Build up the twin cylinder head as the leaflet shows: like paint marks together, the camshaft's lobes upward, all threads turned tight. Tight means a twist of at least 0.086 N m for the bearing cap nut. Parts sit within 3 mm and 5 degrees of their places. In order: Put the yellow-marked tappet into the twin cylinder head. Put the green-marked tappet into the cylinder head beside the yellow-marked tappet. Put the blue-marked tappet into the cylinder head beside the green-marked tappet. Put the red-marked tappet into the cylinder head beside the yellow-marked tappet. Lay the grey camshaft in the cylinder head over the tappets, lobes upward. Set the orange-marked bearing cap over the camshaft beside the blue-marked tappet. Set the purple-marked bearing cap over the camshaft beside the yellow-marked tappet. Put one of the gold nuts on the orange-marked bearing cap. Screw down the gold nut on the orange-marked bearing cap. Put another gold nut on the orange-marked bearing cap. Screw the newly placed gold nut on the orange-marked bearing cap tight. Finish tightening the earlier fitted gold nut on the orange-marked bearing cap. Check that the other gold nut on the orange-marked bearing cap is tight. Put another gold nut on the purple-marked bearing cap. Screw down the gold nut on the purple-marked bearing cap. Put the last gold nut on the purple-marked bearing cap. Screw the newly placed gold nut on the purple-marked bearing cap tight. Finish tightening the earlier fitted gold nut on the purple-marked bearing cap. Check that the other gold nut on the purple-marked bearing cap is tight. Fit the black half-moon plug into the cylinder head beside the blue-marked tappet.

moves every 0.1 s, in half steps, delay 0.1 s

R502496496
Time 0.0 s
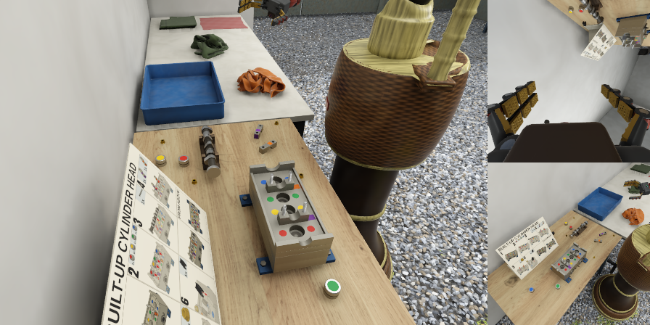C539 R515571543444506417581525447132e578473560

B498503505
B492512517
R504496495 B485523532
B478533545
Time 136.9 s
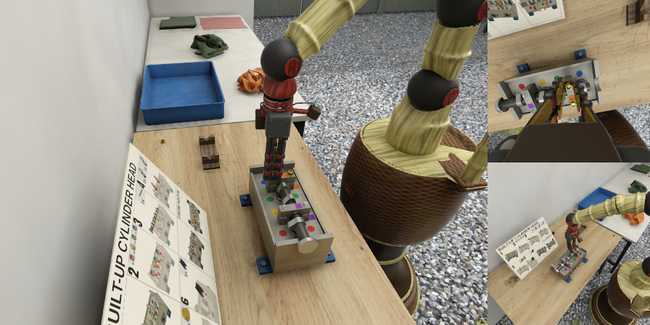C539 R521626396500600500491500600020e601501434

R502496503501386502500
R502498503500386500500
R502496503500386500500
R501496502498388501500
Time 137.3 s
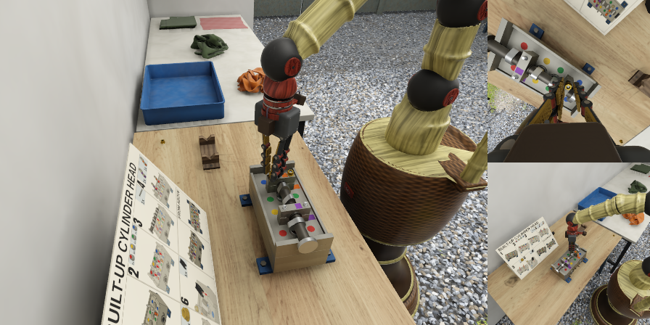C539 R521626396500600500420500560020e600501434

R501496502498388501500
R502496503500386500500
R501498504501386502500
R501498502498388501500
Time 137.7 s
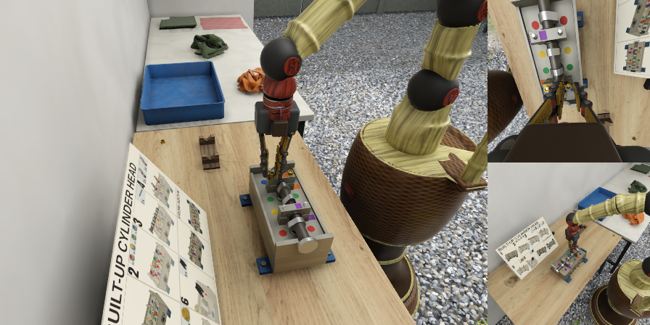C539 R520626396501600500402501481020e600501434

R501496502500390500500
R502496503500398500500
R502496503500412500480
R502496503498444501500
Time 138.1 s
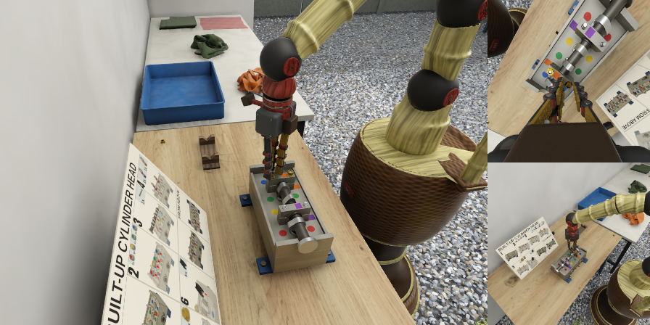C539 R520626396501600500445501417020e600502434

R501496502498476501500
hold
hold
hold
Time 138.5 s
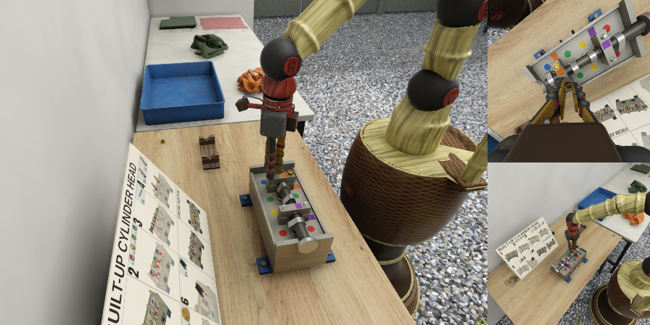C539 R520626396501600500468500405013e600501434

hold
hold
R502498503500536500500
R502498503500572500500
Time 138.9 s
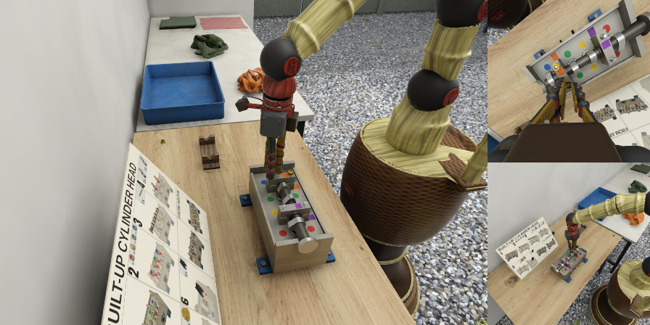C539 R520626396501600500468500405012e600501434

R502498503500596500500
R504498505500608500500
R504498505500612500500
R504498505502612499500
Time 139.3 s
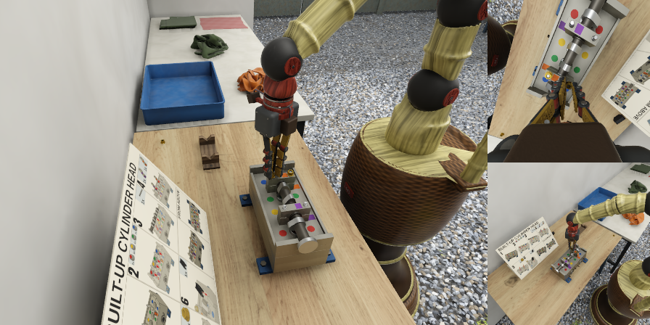C539 R521626396500600500417500444012e601501434

R504498505500614497500
R504498505499614498500
R505498504500614500500
R504498502500612500500
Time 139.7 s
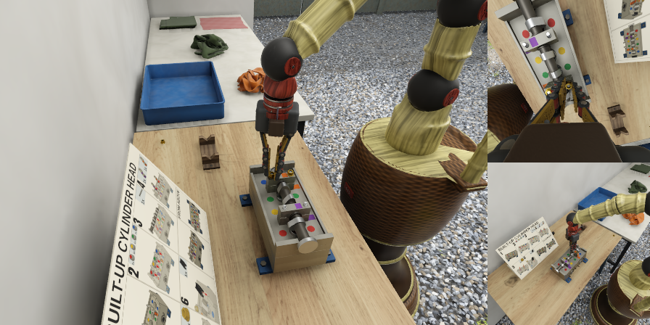C539 R521626396500600499403500523012e601501434

R504498502500612500500
R504498502499614498500
R504498502499614498500
R504498502500614497500
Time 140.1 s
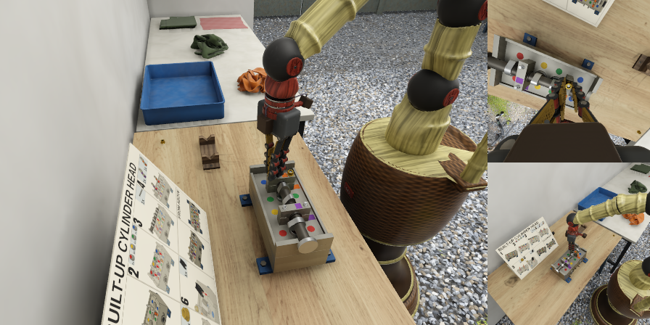C539 R521626396500600500452500588012e601501434

R504498502502612499500
R504498502500612500500
R503498500500614500500
R503498500500614500500
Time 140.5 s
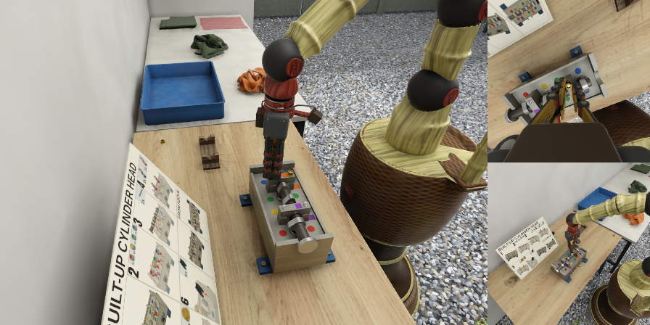C539 R521626396500600500532500595012e601501434

R501498502500614500500
R501498502499612498500
R501498502499612498500
R501498502500614500500
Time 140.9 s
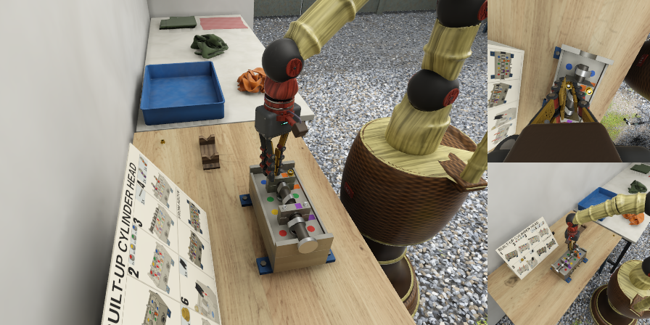C539 R521626395500600500592500540012e601501434

R501498502500614500500
R501498502500612500500
R501498502500602500500
R501498502500588500510
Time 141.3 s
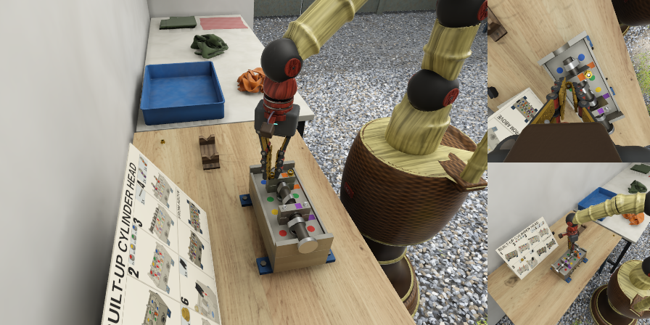C539 R521627395500600500591500459012e600501434

R502498503500554500508
R502496503500516500500
R502496503500470500500
R502496503500432500500
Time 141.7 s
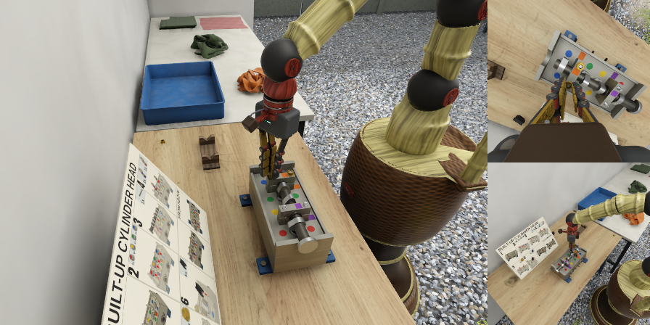C539 R520627395500600500567500426012e600501434

R501496502500406500500
R500496503500392500500
R500498503500388500500
R502498503498388501500
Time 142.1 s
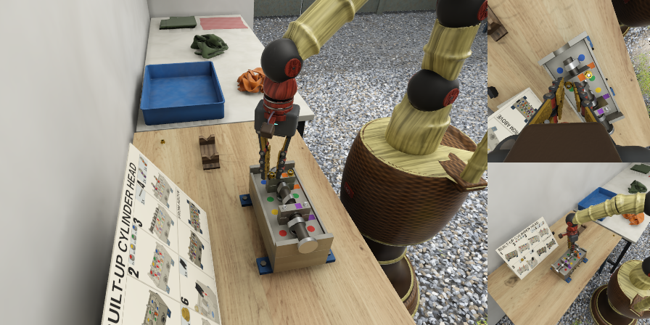C539 R521627396500600501598500479020e600502434

R502496503498388501500
R502496503500386500500
R501496502500386500500
R501498502500386500500
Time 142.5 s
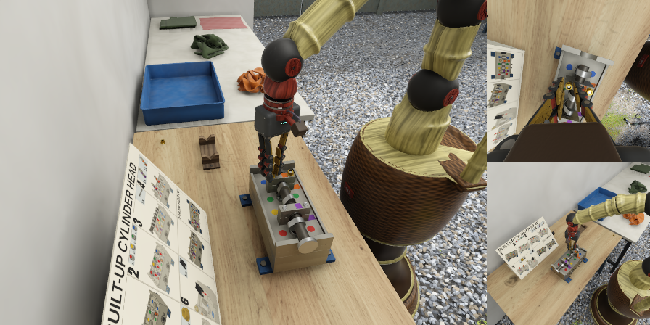C539 R521627396500600500581500558020e601501434

R500496503500388500500
R502496503500388500500
R502496503500386500500
R502496503500386500500
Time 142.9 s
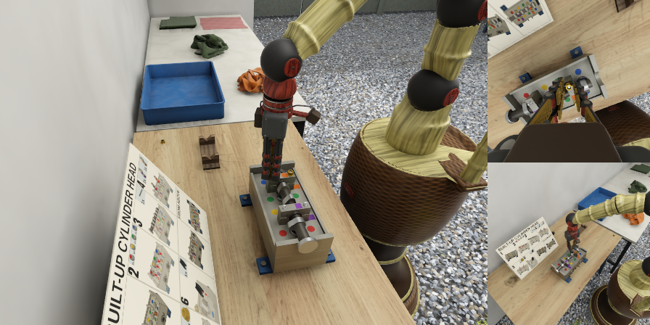C539 R520627396500600500512500599020e600501434

R501496502498388501500
R501498502498388501500
R501498504500386500500
R501496504501386502500
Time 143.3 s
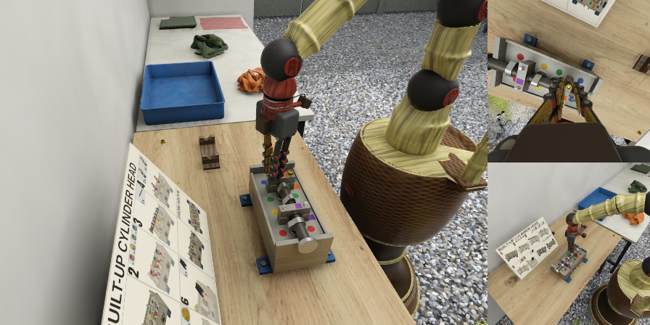C539 R520627396500600499435501576020e601501434

R501496502500388500500
R504496502500388500500
R502498503498386501500
R502498503498386501500
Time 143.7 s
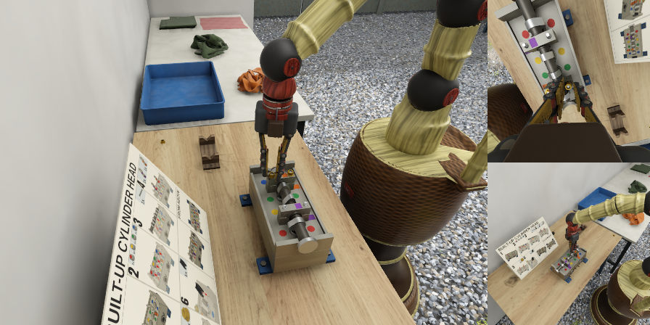C539 R520627396501600500400501503020e600502434

R500496503500386500500
R500496503501388502500
R501496502500398500500
R504496502500414500480
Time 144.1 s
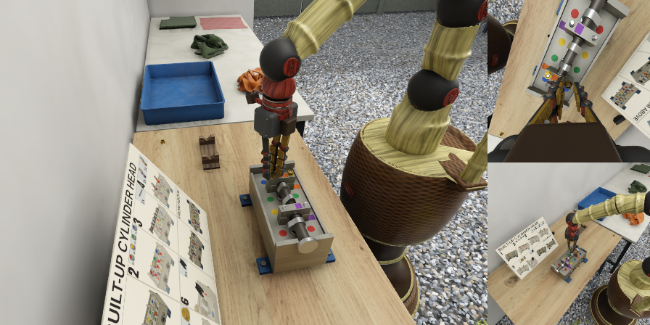C539 R520627396500600500431500428020e600502434

R502496503498446501500
R502498503498476501500
hold
hold
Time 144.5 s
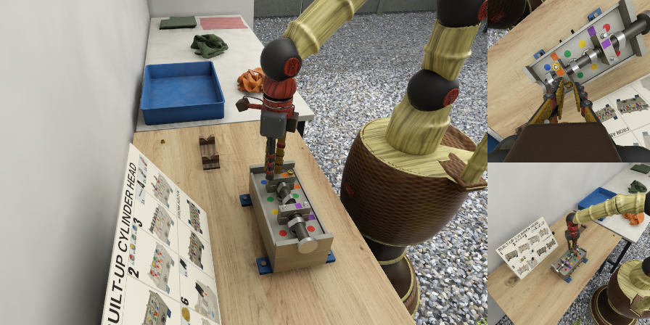C539 R520627396500600500467500405020e600501434

R501496502
hold
hold
hold
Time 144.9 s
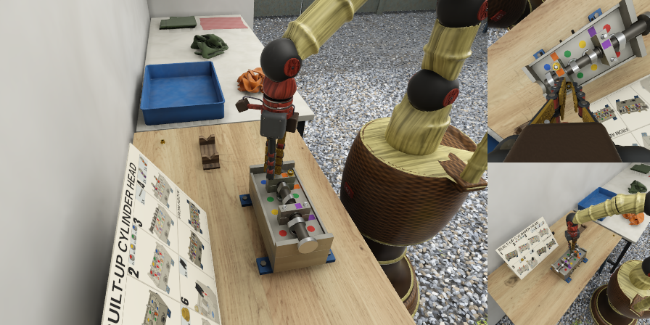C539 R520627396500600500468500405012e600501434

R502496503500536500500
R502496503500574500500
R502496503500596500500
R504496505500606500500
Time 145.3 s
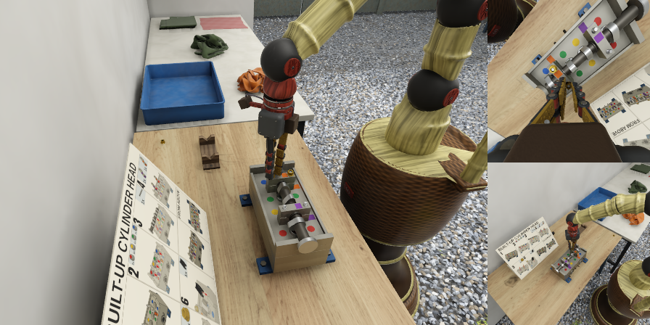C539 R520627396500600500444500417012e601501434

R504496505500612500500
R504496505499614498500
R504496505499614498500
R504496505500612497500
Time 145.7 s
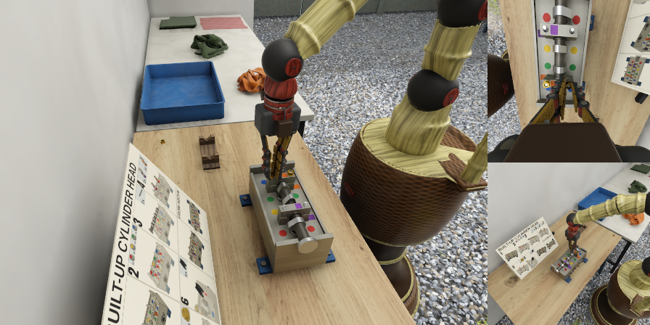C539 R521627396500600500402500482012e601501434

R504496502502612499500
R504496502502614499500
R504496502500614500500
R504496502500612500500
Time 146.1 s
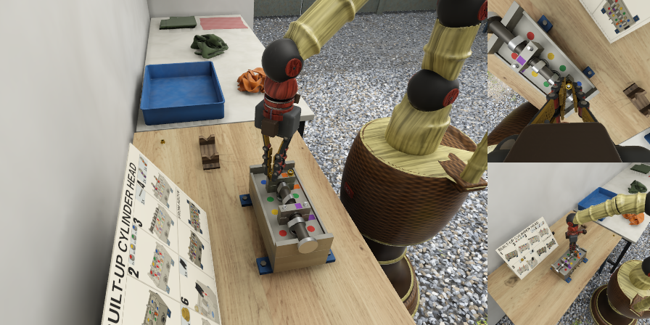C539 R521627396500600500421500561012e601501434

R504496502500612500500
R504496502499614498500
R504496502499614498500
R504496502500614500500
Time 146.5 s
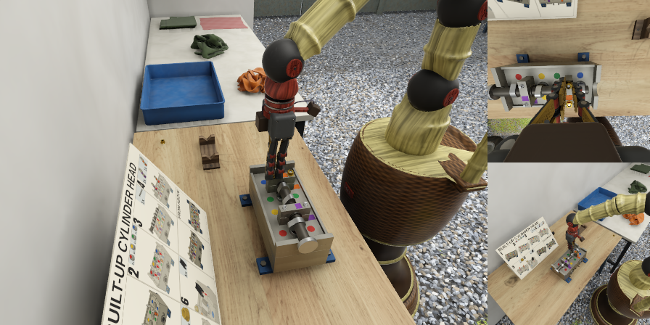C539 R521627396500600500481500598012e601501434

R503496500500614500500
R503496500500614500500
R501496502500612500500
R501496502500612500500
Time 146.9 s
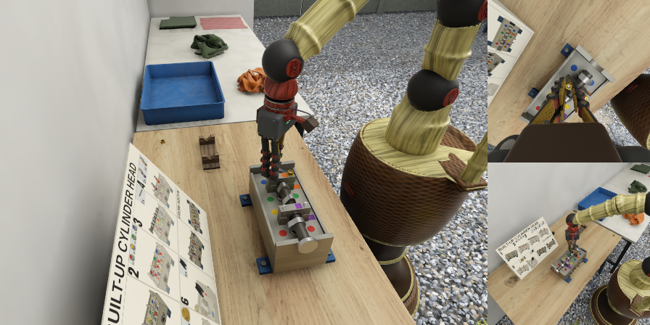C539 R521627395500600500568500573012e601501434

R501496502500614500500
R501496502500614500500
R501496502500612500500
R501496502500612500500
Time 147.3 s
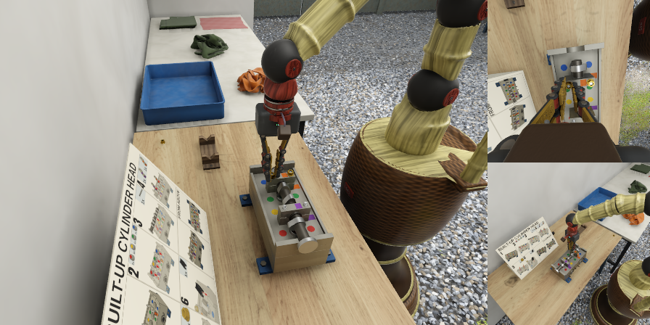C539 R521627395500600500600500499012e601501434

R501496502500602500500
R502496503500588500510
R502496503500556500508
R502496503500518500500
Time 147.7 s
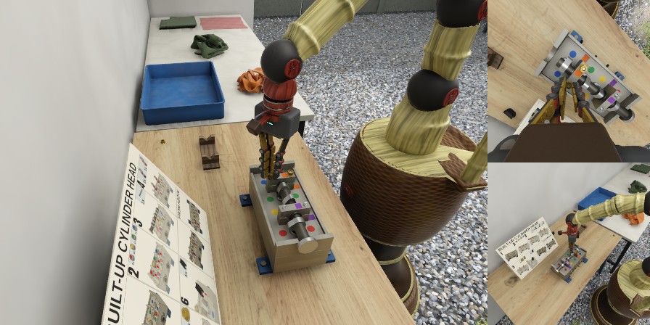C539 R521627395500600500578500437012e600502434

R502496503500468500500
R501496502500428500500
R500498503500404500500
R500498503500392500500
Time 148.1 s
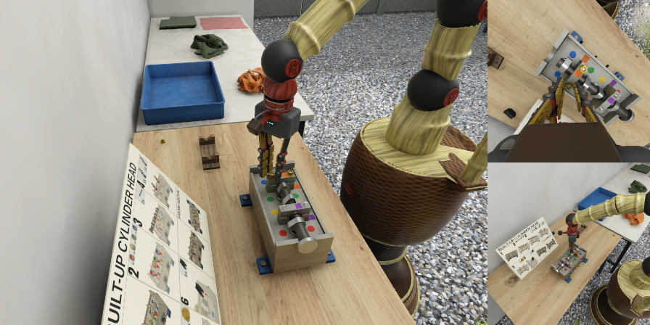C539 R521627396500600501583500444020e600502434

R501496504500388500500
R502496503498388501500
R502496503498386501500
R501496502500386500500
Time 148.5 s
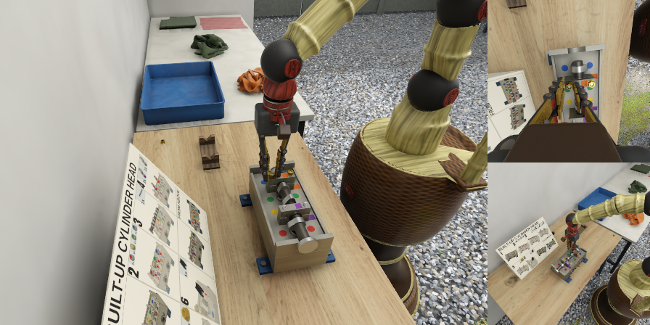C539 R520627396500600500598500521020e600501434

R501496502500388500500
R501498502500388500500
R501498504500386500500
R501496504500386500500
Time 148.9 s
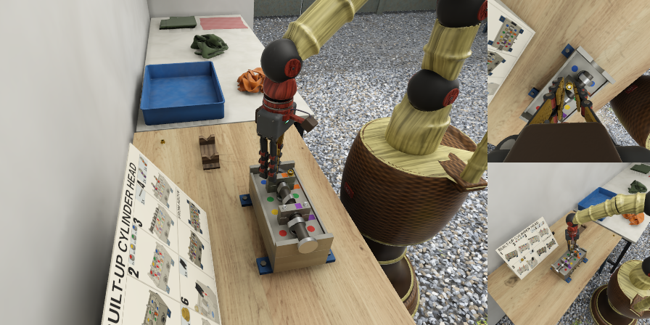C539 R520627396500600500559500581020e600502434

R501496504500388500500
R501496502500388500500
R501498502500386500500
R501496502498386501500
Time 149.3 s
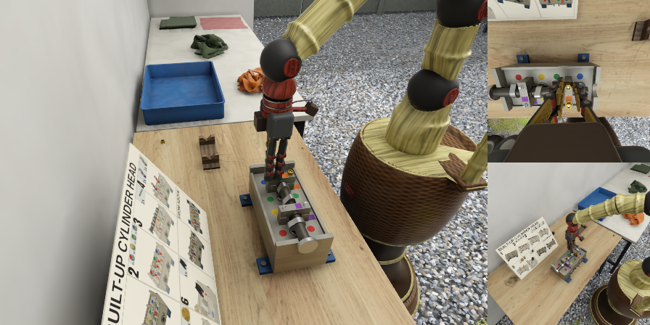C539 R520627396500600500470500595020e600502434

R502496503498386501500
R502496503501388502500
R501498504501388502500
R500498503500386500500
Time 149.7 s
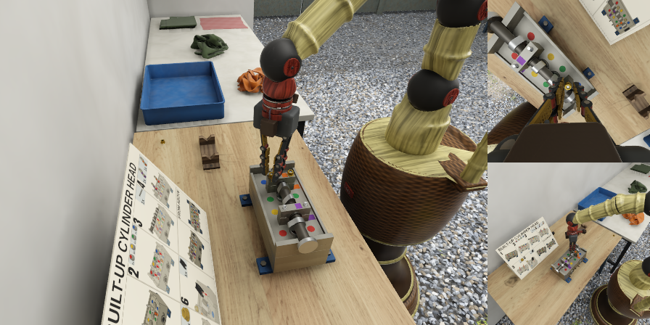C539 R520627396500600500409500542020e600502434

R501496502500386500500
R502496503500388500500
R502496503498388501500
R502496503498388501500
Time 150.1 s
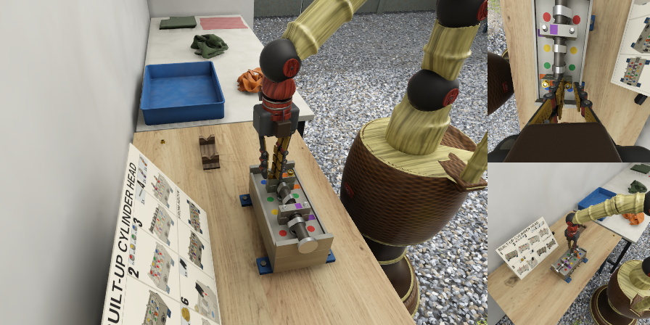C539 R520627396500600500408501461020e600502434

R501496502500396500500
R501498502500410500500
R501498502500446500500
hold
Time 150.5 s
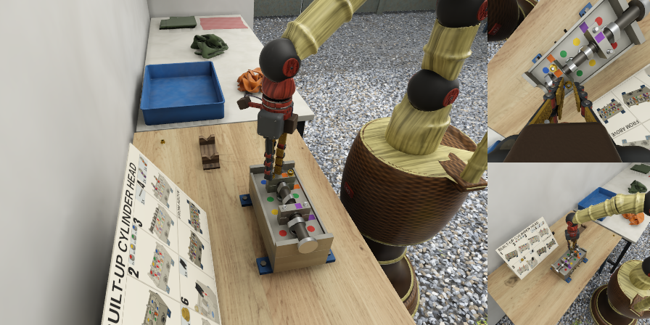C539 R520627396501600500460500409020e600502434

hold
hold
hold
R502496503500498500500
R502496503498498501480
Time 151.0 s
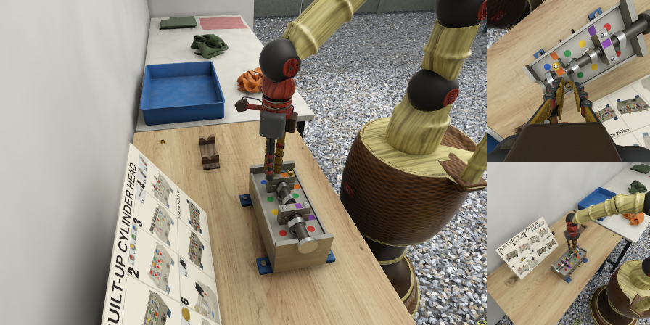C539 R520627396501600500467500406020e600502434

hold
R502498503500500500500
hold
hold
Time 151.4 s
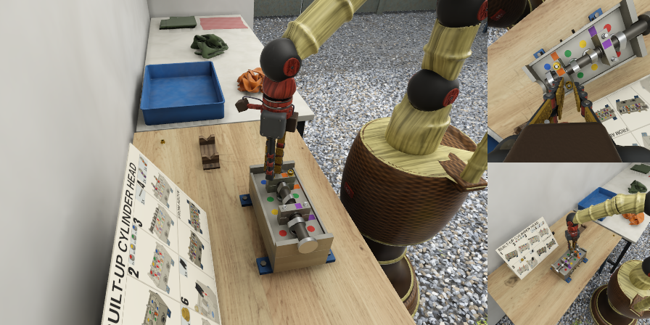C539 R520627396500600500468500405019e600502434

hold
hold
hold
R501496504500506500500
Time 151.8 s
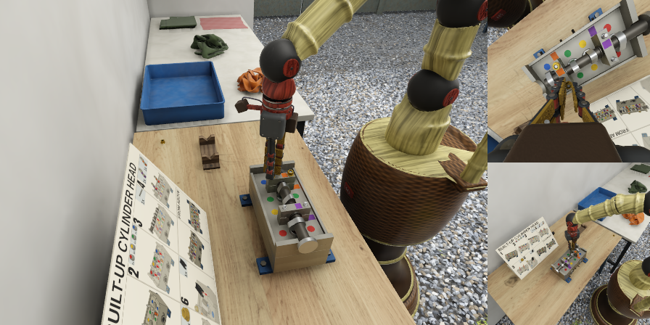C539 R520627396501600500468500405012e600502434

R501496504500538500500
R502496506500572500500
R502496506500596500500
R505496506500608500500
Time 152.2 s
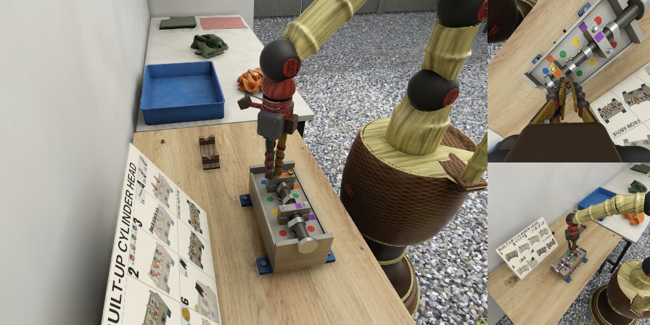C539 R520627396500600500444500417012e600502434

R505496506500614500500
R505496506500614500500
R505496506502614499500
R505496504502614499500
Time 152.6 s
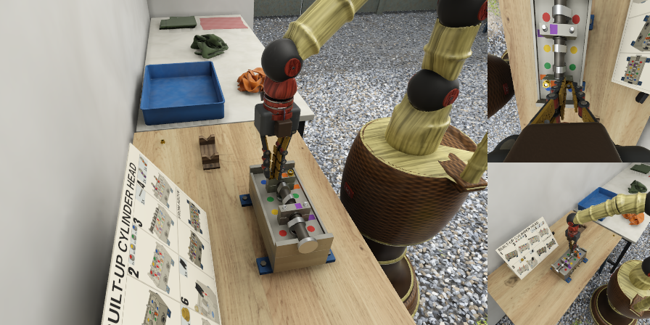C539 R521627396500600499402500483012e601501434

R505496504500614500500
R505496504500614500500
R505496504499614498500
R505496504499614498500
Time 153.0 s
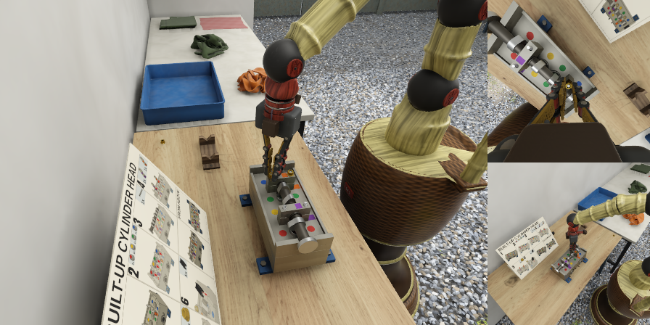C539 R521627396499600500421499561012e601501434

R504496502499614498500
R504496502500614500500
R504496502500614500500
R504496502500614500500
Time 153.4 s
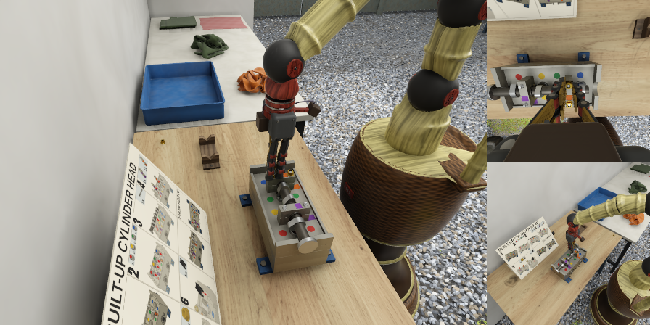C539 R521627396500600500492500600012e601501434

R503496500499614498500
R503496500499614498500
R501496502500606500500
R501496502500594500500
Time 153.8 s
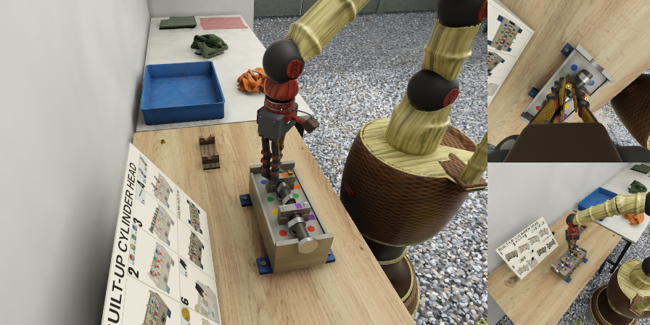C539 R521627395500600500568500573012e601501434

R501496502500574500500
R502496503500556500500
R502496503500548500500
R502496503500546500500
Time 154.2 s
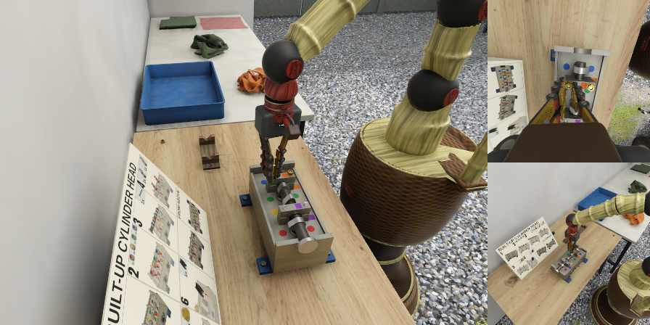C539 R521627395500600500596500526012e601501434

R503496500500548500500
R503496500500544500500
R502496499500526500500
hold
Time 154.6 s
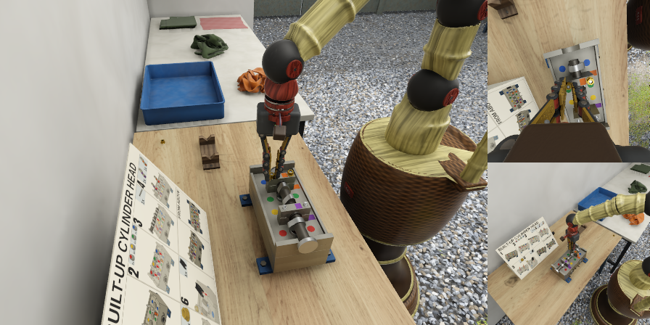C539 R521627396500600501600500493012e601502434

R502496499498502501500
hold
hold
R500496500499500498510
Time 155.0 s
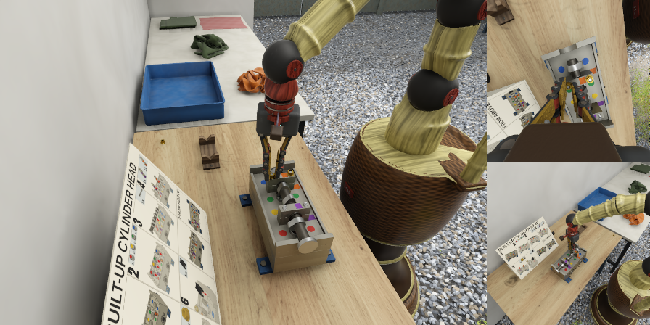C539 R521627396500600501599500489012e601502434

R502496499499500498509
R502496499498500501500
hold
hold
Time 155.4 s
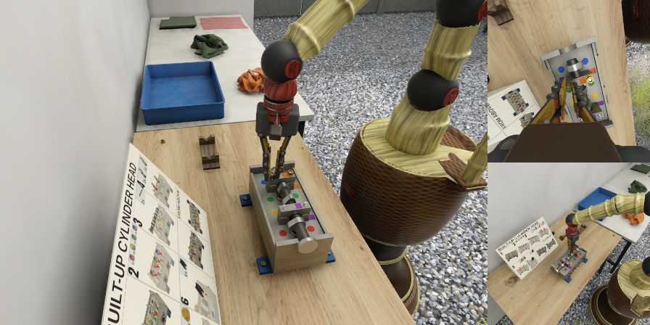C539 R521627396500600501599500489012e600502433

hold
hold
R501496502
hold
